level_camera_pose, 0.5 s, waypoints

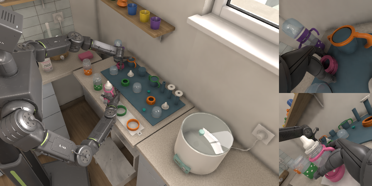R -139 957 921, -59 14 80, 80 0 59, 81, tips 13 -8 104, 18 87 105, 3 88 105, -10 88 102, -24 87 86. L -93 1006 1253, 0 100 0, 13 0 -99, 69, tips 13 2 105, 20 -80 105, 6 -80 105, -8 -34 55, -18 -32 50. Base. Camera 1028, 4 72 69, 100 -5 0
R465739480441514580580500559081t500500500i500500500m500500500r500500500l500500500 L477751563500600500513500401069t500500500i500500500m500500500r500500500l500500500 B500500500

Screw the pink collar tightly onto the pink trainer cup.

R465739480441514580580500559054t500514500i500484500m500483500r500483500l501488506 L477751563500600499512499401039t500485500i500519500m500517500l501500499
